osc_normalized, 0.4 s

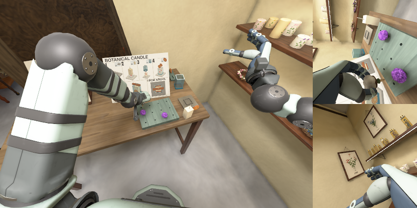R 553 -208 498, 80 60 1, 55 -74 38, 81, tips 13 -10 103, 18 89 104, 3 90 105, -11 90 102. L 578 140 136, 42 35 -84, -63 77 0, 29, tips 13 -18 104, 20 -59 105, 5 -60 105, -8 -36 47. Base. Camera 130 6 674, 63 7 -77, 11 -99 0

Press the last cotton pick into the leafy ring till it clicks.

[0.001, 0.004, 0.000, 0.000, 0.000, 0.000, -1.00, 0.000, 0.000, 0.000, 0.000, 0.000, 0.000, 0.000, 0.000, 0.000, 0.000, 0.000, 0.000, -0.115, 0.573, 0.105, 0.001, 0.000, 0.129, 0.65, 0.000, 0.000, 0.000, 0.000, 0.000, 0.000, 0.000, 0.000, 0.000, 0.000, 0.000, 0.000, 0.000, 0.000, 0.000]
